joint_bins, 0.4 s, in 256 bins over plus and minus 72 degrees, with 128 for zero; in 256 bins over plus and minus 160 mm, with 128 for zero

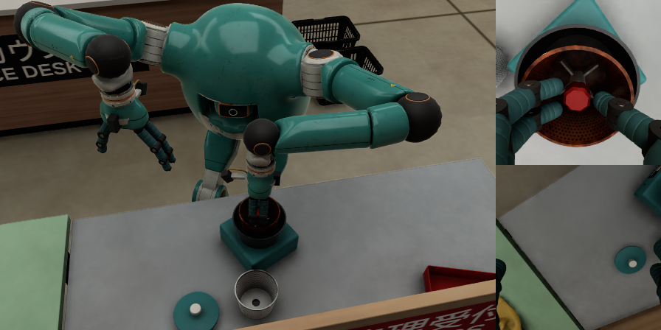R joints 154 59 -88 89 123 -100 -25, 493 -92 1030, 0 0 -100, 0 100 0, 126, tips 0 -75 146, 12 74 147, -12 74 147. L joints 134 75 -87 122 -73 84 -96, 438 160 856, 1 0 -100, -99 -16 -1, 26, tips 0 22 145, 12 -21 147, -12 -22 146. Torso joints 309. Base. Camera 1041 297 1696, -65 -18 -74, -26 96 0

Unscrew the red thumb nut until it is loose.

128 128 128 128 128 128 128 255 128 128 128 128 128 128 128 128 128 121 128 136 128 126 131 46 54 128 128 128 128 128 128 128 128 128 128 128 128 128
